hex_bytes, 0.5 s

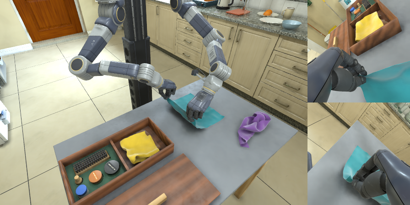R 52 570 719, 7 100 5, 79 -9 60, 0, tips 16 39 123, 18 50 125, 5 38 120, -10 43 56, -22 42 51. L 158 567 551, -7 100 -6, 74 9 67, 0, tips 17 -41 125, 25 -51 126, 7 -48 126, -10 -43 56, -22 -42 51. Base. Camera 654, -2 65 76, 100 3 0

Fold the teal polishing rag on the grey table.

7C693177F8307FA847FFF8008008008008008008008008008008008008008008007B98F474B850808860FFF800800800800800800800800800800800800800800800800800800
